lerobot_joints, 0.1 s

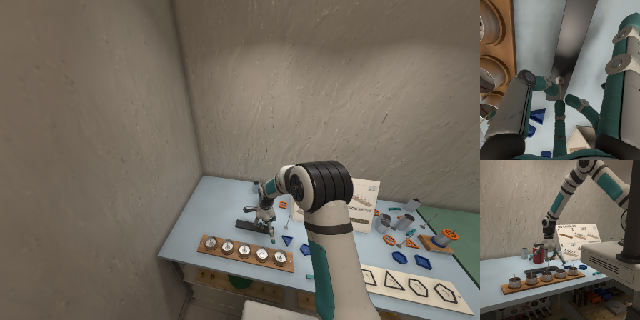R joints -20 39 106 0 36 62, 549 178 906, 0 0 -100, 74 -67 0, 16, tips 0 -16 132, 112 -36 130, 10 13 133, -9 13 133, -113 -36 129. Torso joints 748. Base. Camera 29 205 1709, 79 15 -59, 19 -98 0
{"j1.pos": -19.9, "j2.pos": 38.9, "j3.pos": 105.5, "j4.pos": -0.1, "j5.pos": 35.5, "j6.pos": 62.3, "grip.pos": 10, "thumb_x.pos": 0.0, "thumb_y.pos": -16.2, "thumb_z.pos": 132.4, "index_x.pos": 111.5, "index_y.pos": -36.2, "index_z.pos": 130.4, "middle_x.pos": 9.7, "middle_y.pos": 13.1, "middle_z.pos": 133.0, "ring_x.pos": -9.5, "ring_y.pos": 12.7, "ring_z.pos": 132.6, "little_x.pos": -112.9, "little_y.pos": -36.4, "little_z.pos": 129.1, "t1.pos": 747.7, "forward.pos": 0.0, "left.pos": 0.0, "turn_left.pos": 0.0}

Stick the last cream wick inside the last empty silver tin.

{"j1.pos": -19.8, "j2.pos": 39.5, "j3.pos": 105.5, "j4.pos": -0.1, "j5.pos": 35.0, "j6.pos": 62.3, "grip.pos": 10, "thumb_x.pos": 0.0, "thumb_y.pos": -16.3, "thumb_z.pos": 132.3, "index_x.pos": 114.1, "index_y.pos": -36.9, "index_z.pos": 127.7, "middle_x.pos": 9.7, "middle_y.pos": 13.2, "middle_z.pos": 132.9, "ring_x.pos": -9.6, "ring_y.pos": 12.8, "ring_z.pos": 132.6, "little_x.pos": -113.1, "little_y.pos": -36.3, "little_z.pos": 129.5, "t1.pos": 747.7, "forward.pos": 0.0, "left.pos": -0.1, "turn_left.pos": 0.0}
